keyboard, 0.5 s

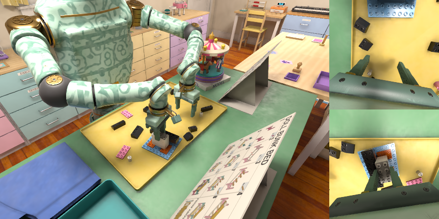R -26 521 498, 1 100 1, -51 1 -86, 31. L 89 525 657, 0 100 0, -73 0 69, 79. Base. Camera 598, -1 62 78, 100 1 0

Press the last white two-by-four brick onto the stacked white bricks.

R> d1 r3 w1 x10 L> w5 q1
